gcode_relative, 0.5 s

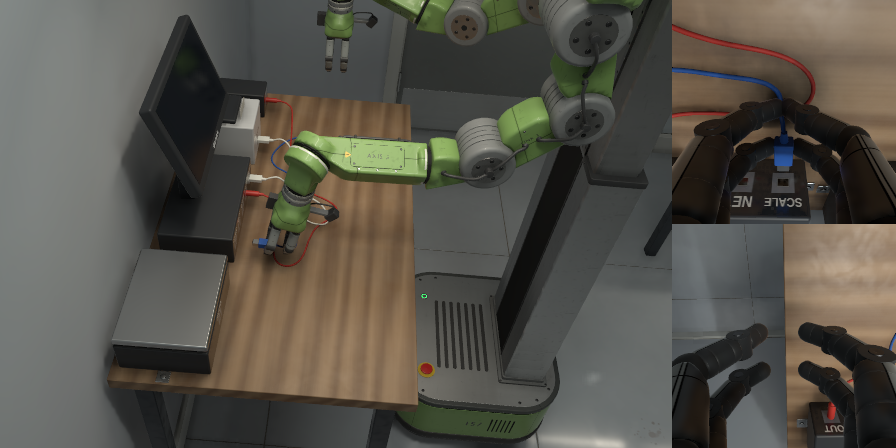R 458 -328 109, 0 0 -100, -1 100 0, 24, tips 19 -20 146, 18 20 146, -18 20 146, -18 -20 146. L 538 229 36, 24 0 -97, 0 100 0, 0, tips 19 4 147, 18 -7 147, -18 -13 146, -18 14 145. Base. Camera 419 1145 1086, 0 -69 -73, -100 -7 6

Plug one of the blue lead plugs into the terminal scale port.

T1 G91 G1 X0.3 Y-0.1 Z-0.2
T2 G91 G1 X29.1 Y0.4 Z-1.0 A-0.6 B1.1 C0.0 S0.0
